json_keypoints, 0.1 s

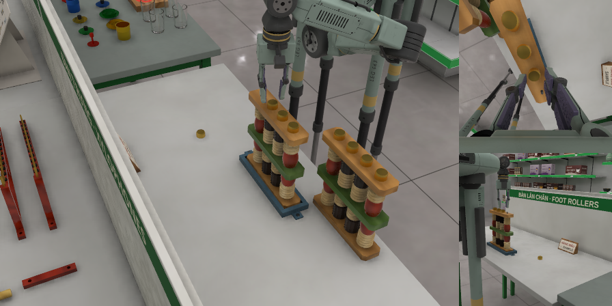R 648 60 290, 0 0 -100, 61 -80 0, 33. Base. Camera 1620 596 1021, -63 -43 -64, -57 82 0
{"arm": {"points": [647.5, 60.8, 410.1, 631.5, 81.6, 290.0, 663.9, 39.1, 290.2]}, "base": [0.0, 0.0, 0.000]}

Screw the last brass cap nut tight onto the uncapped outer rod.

{"arm": {"points": [658.1, 45.1, 419.1, 638.3, 62.3, 299.0, 678.5, 27.1, 299.2]}, "base": [0.0, 0.2, 0.000]}
